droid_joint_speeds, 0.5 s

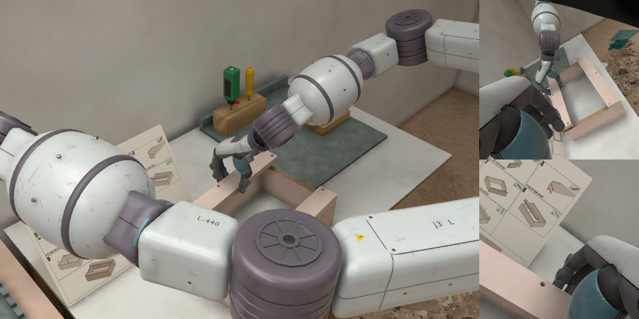R joints 89 24 -99 92 39 -72 90, 755 18 141, 0 1 -100, 99 -15 0, 47, tips 22 23 153, 33 90 155, 9 90 154. L joints 110 53 -98 56 132 -92 -91, 749 474 407, 0 0 -100, 8 100 0, 51, tips 21 -22 153, 30 -93 155, 6 -93 155. Torso joints 547. Base. Camera 189 902 1078, 40 -66 -63, -85 -52 0

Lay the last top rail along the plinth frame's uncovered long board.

[-0.05, 0.02, 0.01, -0.01, -0.05, 0.08, 0.01, 0.73, -0.006, -0.030, 0.015, 0.004, 0.015, 0.005, 0.002, 0.015, 0.007, 0.00, 0.00, 0.00, 0.00, 0.00, 0.00, 0.00, 0.57, 0.000, 0.000, 0.000, 0.000, 0.000, 0.000, 0.000, 0.000, 0.000, 0.000, 0.000, 0.000, 0.000]
